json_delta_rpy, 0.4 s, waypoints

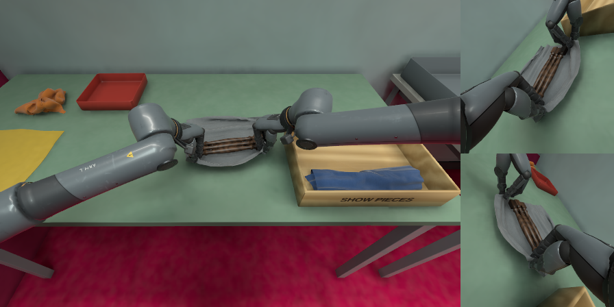R 588 -100 45, 0 1 -100, 69 72 1, 0, tips 16 36 125, 24 50 125, 6 49 125, -13 47 121. L 551 103 50, 0 -2 -100, -90 43 0, 0, tips 16 -37 125, 24 -51 125, 6 -50 125, -13 -48 121. Base. Head 0 49. Camera 129 0 534, 66 0 -75, 0 -100 0

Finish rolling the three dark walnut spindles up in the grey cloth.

{"right": {"position": {"x": 8.2, "y": 2.0, "z": 3.8}, "rotation": {"roll": 1.0, "pitch": -0.5, "yaw": -4.6}, "thumb": {"thumb_x": 1.9, "thumb_y": 15.1, "thumb_z": -4.7}, "index": {"index_x": -0.9, "index_y": -7.4, "index_z": -2.6}, "middle": {"middle_x": 0.0, "middle_y": -4.2, "middle_z": -2.0}, "ring": {"ring_x": 0.5, "ring_y": 0.0, "ring_z": 0.0}}, "left": {"position": {"x": 10.0, "y": 2.2, "z": 4.7}, "rotation": {"roll": -0.1, "pitch": -0.8, "yaw": 4.6}, "thumb": {"thumb_x": 2.1, "thumb_y": -15.9, "thumb_z": -4.8}, "index": {"index_x": -0.9, "index_y": 7.2, "index_z": -2.6}, "middle": {"middle_x": 0.0, "middle_y": 3.6, "middle_z": -1.9}, "ring": {"ring_x": -0.5, "ring_y": 0.1, "ring_z": 0.0}}, "base": {"forward": 0.1, "left": 0.0, "turn_left": 0.1}, "head": {"pan": 0.1, "tilt": -0.1}}
